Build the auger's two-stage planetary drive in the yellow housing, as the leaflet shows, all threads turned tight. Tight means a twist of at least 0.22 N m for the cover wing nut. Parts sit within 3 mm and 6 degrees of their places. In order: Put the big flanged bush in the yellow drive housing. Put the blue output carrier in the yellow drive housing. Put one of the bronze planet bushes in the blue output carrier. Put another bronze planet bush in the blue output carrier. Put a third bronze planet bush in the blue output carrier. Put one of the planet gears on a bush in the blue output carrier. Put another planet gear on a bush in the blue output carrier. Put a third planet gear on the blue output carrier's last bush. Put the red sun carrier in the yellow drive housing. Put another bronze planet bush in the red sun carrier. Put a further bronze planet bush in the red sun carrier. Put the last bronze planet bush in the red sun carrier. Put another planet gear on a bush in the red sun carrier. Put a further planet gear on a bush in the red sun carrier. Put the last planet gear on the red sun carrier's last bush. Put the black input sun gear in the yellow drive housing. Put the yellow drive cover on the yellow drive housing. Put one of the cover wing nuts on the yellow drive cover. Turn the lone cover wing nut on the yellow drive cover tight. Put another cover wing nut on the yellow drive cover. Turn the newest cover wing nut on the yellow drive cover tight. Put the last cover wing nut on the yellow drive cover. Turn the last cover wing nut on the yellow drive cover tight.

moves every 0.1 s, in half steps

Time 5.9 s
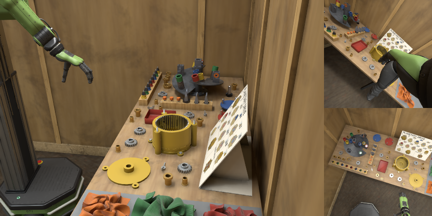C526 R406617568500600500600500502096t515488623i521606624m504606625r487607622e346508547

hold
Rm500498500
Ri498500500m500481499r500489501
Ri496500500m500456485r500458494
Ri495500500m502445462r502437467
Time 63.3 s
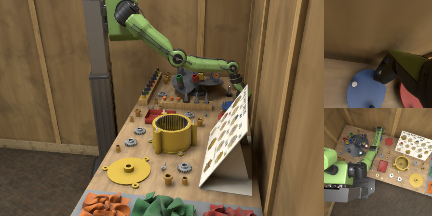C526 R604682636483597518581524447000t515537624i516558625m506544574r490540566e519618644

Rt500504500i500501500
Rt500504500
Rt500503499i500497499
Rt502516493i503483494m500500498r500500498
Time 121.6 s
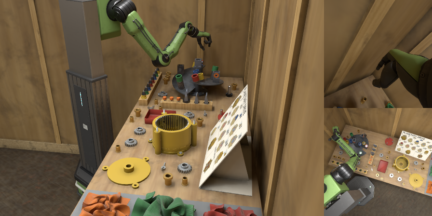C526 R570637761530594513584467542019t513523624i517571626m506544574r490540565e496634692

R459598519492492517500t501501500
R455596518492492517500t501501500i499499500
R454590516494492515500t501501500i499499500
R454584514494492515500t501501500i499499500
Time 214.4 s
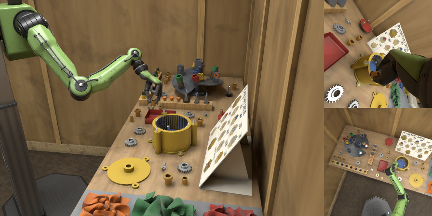C526 R488648579491591460599502483006t516532624i515562625m506545562r490543556e411624559

R510500487500506500500
R520502472500514498500
R532504454500522498500
R540506439500526498500
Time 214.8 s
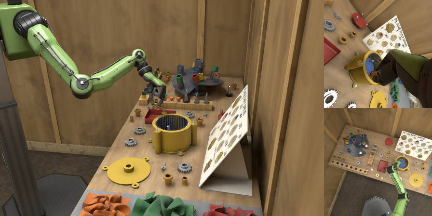C526 R493649572487592462596502472006t516532624i515562625m506545562r490543556e413622558

R542504427500532498500
R538504420502534496500
R532502421501532496500
R523502428501528496500
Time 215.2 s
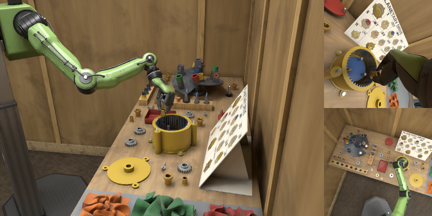C526 R500650556480592467587501450006t516532624i515562625m506545562r490543556e419616558

R515500445501522496500t500508497i502490497
R509500465500514498500
R502498482500508498500
R499498494
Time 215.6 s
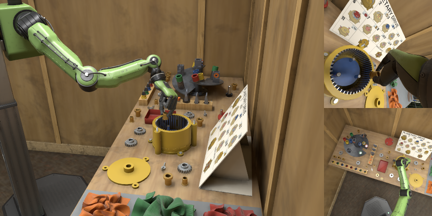C526 R502650549478593470581500442007t516532624i516561625m506545562r490543556e421612557

hold
hold
hold
R502512500500496500500
R504526499500492500500
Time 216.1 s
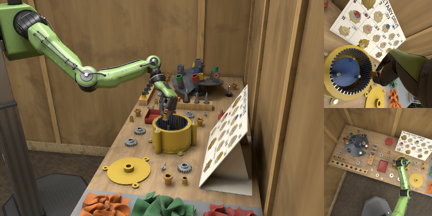C526 R502652549479593469582500443007t516532624i516561625m506545562r490543556e421613557

R504542497500490500500
R504552497500488500500
R502556500500486500500
R500552502500486500500
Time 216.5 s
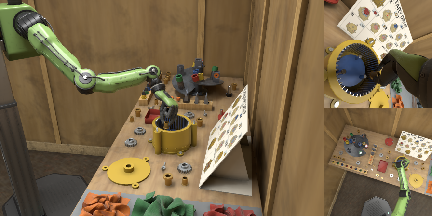C526 R503663549481593467587500451007t516532624i516561625m506545562r490543556e419616557

R500542502500488500500
R500532500500492500500
R500518500
R500506500500498498500
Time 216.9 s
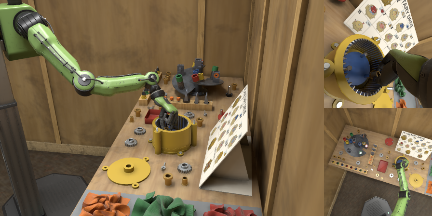C526 R503668549483593467589500455007t516532624i516561625m506545562r490543556e417618558

R500498502
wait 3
R500500500
R500502500500498500500
R500506500
